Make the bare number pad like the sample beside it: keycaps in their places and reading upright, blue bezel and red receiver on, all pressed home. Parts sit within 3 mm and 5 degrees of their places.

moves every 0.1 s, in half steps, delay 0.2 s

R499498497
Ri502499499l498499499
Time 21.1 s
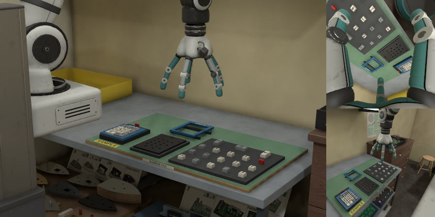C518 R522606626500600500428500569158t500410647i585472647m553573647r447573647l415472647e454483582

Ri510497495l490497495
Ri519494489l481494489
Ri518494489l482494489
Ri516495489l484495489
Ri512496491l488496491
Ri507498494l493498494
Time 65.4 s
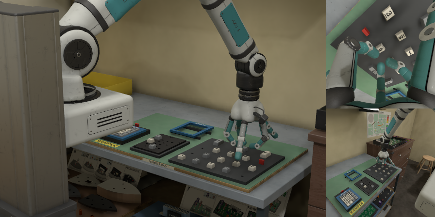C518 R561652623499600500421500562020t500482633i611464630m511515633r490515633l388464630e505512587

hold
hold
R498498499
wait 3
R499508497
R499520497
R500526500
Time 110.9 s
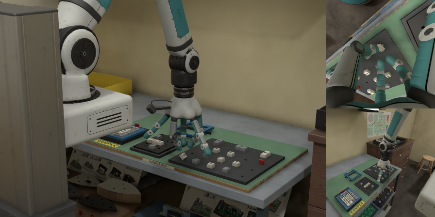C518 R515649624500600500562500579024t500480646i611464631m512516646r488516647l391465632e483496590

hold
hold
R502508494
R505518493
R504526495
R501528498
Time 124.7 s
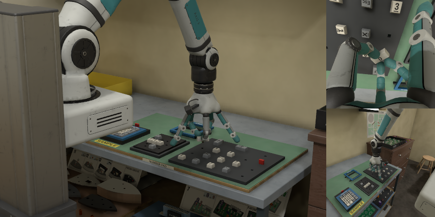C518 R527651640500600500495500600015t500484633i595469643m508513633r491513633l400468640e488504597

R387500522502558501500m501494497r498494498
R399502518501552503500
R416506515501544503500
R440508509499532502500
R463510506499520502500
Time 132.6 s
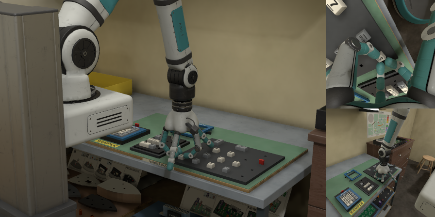C518 R513660625500600500419500559015t500485633i613464629m510513633r490513633l389464631e488503596

Rt500503497i498500502m498498497r502497497l499500500
Rt500505495i495502505m497496495r504495495l503501503
Ri493502506l506502505
Ri493502506
Ri494502505l506502505
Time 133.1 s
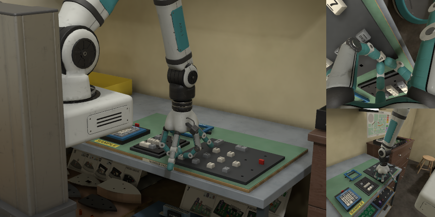C518 R513660625500600500419500559015t500485633i610464632m510513633r491513633l390464632e488503596

Ri494502505l506502505
Ri495502504l506502505
Ri496501503l504501503
hold
R501496498
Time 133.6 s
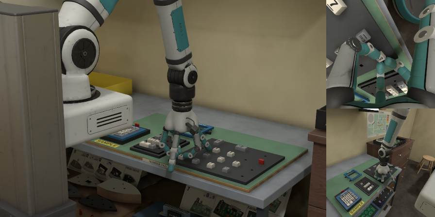C518 R513660625500600500419500559015t500485633i601467639m510513633r491513633l399467639e488503596

R501494498
R501490498
R501488498
R501486498
R499482497
R496476498500510500500
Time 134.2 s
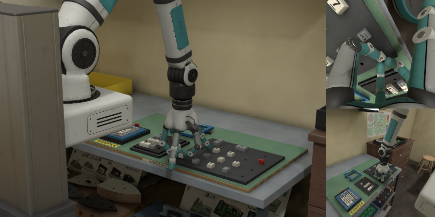C518 R513659625500600500419500559015t500485633i600467640m510513633r491513633l400467640e487502595

R495470502500524500500
R492472510500544500500
R488478514500564500500
R482488516500580500500
R481496520500590500500
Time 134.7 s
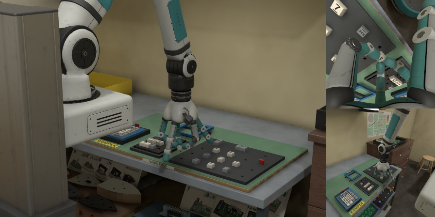C518 R512653627500600500431500573015t500485633i600467640m510513633r491513633l400467640e484498593

R480498522500596500500
R481498520501596503500
R481498520502594501500
R481500520500596500500
R481500520500596500500
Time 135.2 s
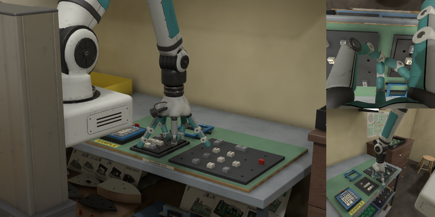C518 R507651632500600500509500600015t500485633i600467640m510513633r491513633l400467640e480498595

R481498520502596501500
R481498520502596501500
R481498520500594500500
R481498520500594500500
R482498523502596501500
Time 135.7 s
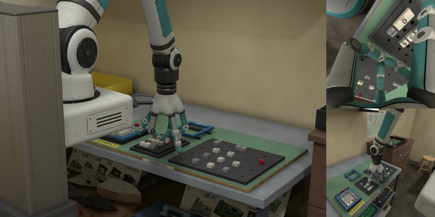C518 R502651639500600500584500554015t500485633i600467640m510513633r491513633l400467640e477498598

R483498521502596501500
R482500518502590501500
R483504515502580501500
R488508512500560500500
R492510508500540500500
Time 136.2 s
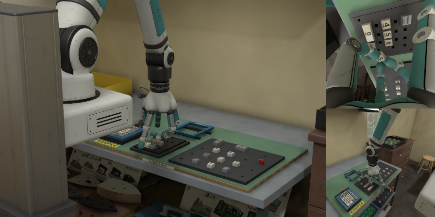C518 R497651645500600500595500468015t500485633i600467640m510513633r491513633l400467640e474500601

R495510502500522500500
R498506499
R501502498
hold
hold
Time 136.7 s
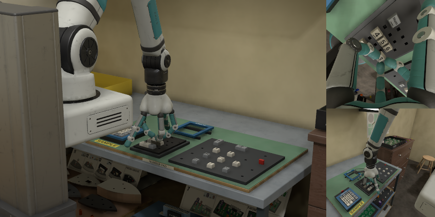C518 R495654647500600500579500438015t500485633i600467640m510513633r491513633l400467640e473502604

R499504497t500506496m496495496r505494494
R499508497t500508495m495494495r506493493
R501508498t500508494
R501508498
R501506498
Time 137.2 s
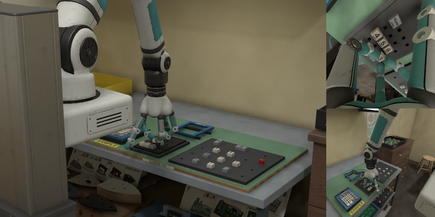C518 R495656647500600500579500438015t500485633i600467640m510512633r491513633l400467640e474503605

R501504498
R500504496
R500506496
R500510496
R500510496
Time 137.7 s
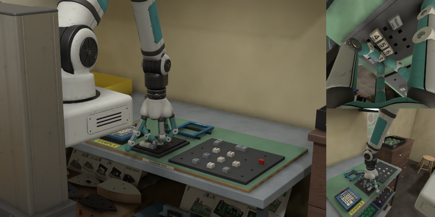C518 R495658647500600500579500438015t500485633i600467640m510513633r491513633l400467640e474504606

R497510497
R497510497
hold
hold
R500502496t500505497m496495496r505493495
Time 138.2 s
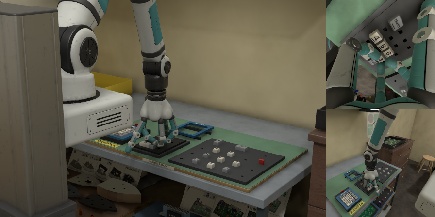C518 R495659647500600500579500438015t500485632i600467640m510513633r491513633l400467640e475505607

R499498497t500502499m498498499r502498498
R499498497t500499500m500501500r500501500
hold
R501492498t500498500m501501500r499501500
R501488498m501501500r499501500
R500484496i502500499r499501500l498500499
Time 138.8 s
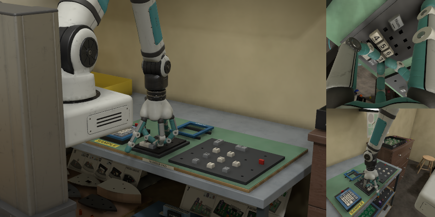C518 R495658647500600500579500438016t500485632i600467640m510514633r491514633l400467640e475505607

R500484494498502499500i504499497l496499497
R506490492496502494500t500499500i506498496l494498496
R511494489493500491500i504498496
R514498488492500488500i509497493l492497493
R514500488492500488500i508498493l493498494
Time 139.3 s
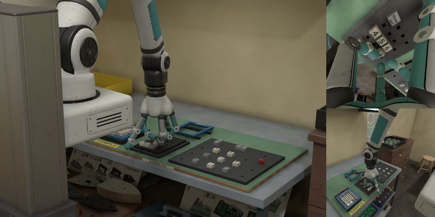C518 R496656646503600497578496438019t500483632i603467638m510515633r490515633l397466638e473503605

R508504492494500493500i508498494l493498494
R503506497l495499496
R501508498t500500501i502499498
R500512496
R498514495
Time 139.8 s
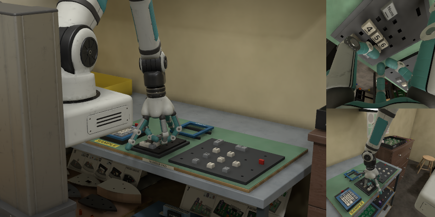C518 R498657645509599493578488438019t500483631i612464630m510515633r490515633l388464630e473504607

R499518493t500497503i502499498
R500518494t500496504
R501516492t500494506
Rt500494507i501500499
Rt500493508
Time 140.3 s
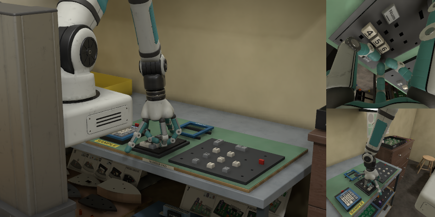C518 R498659645509599493578489438018t500485628i612463630m510515633r490515633l387464629e473505608

Rt500492508
Rt500492509i502499498
R500508494t500491509
R499492493t500490510i502499498
R503476493
R528470490500500500500t500491507
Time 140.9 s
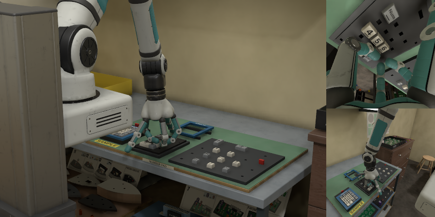C518 R498658645509599493578489438018t500484631i613463629m510515633r490515633l387464629e473505608

R559472488503498503500t500499500
R594478483504498506500t500505495
R617486480506500507500t500507494
R628494480506500507500
R624498478506500507500
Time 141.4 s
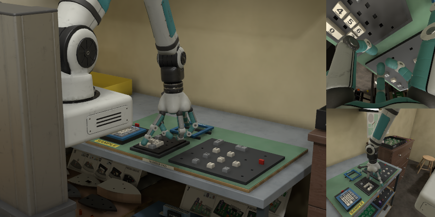C518 R514652642506600495579493439022t500478636i613463629m510515633r490515633l387464629e479502602

R601500482506500507500t500501499
R575498486
R540498493502500501500
hold
hold
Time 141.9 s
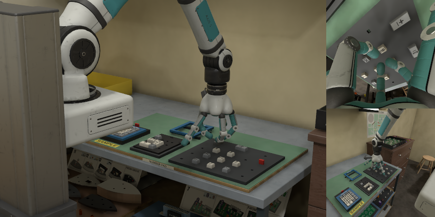C518 R541652638500600500579500438020t500482633i613463629m510515633r490515633l387464629e495508596

hold
R499508497
R499518497
R499526497
R499526497
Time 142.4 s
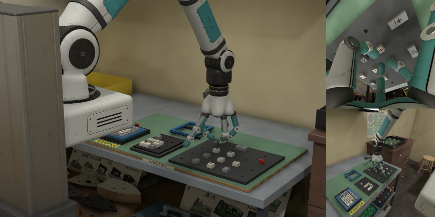C518 R541653638500600500579500438020t500482633i613463629m510515633r490515633l387464629e496509596

R501522498
R501518498501500498500
R499512497
R499506497
hold
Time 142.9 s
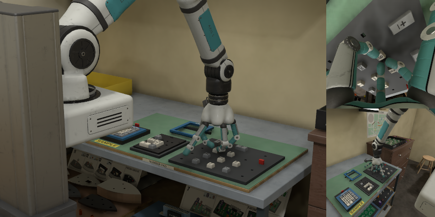C518 R541660638500600500579500438020t500482633i613463629m510515633r490515633l387464629e498513598

hold
Rt500502500m499498500r501498499
Rt500505500m497496500r503495499
Rm497496500
Rt500505500m497496500r503496500
Rt500502498m499498498r501499498
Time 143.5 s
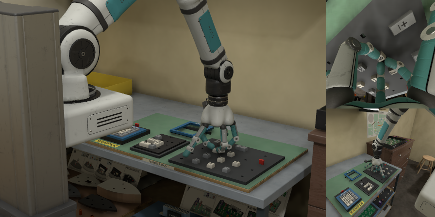C518 R541660638500600500579500438015t500485633i613463629m509513633r491513633l387464629e498514598

Rt500504496i498501502m498497496r502497496l502500502
Rt500506495i494502505m497495495r503495495l505501505
Ri493503506l508502507
Ri494502505r503495496l508503506
Ri494502505l507502505
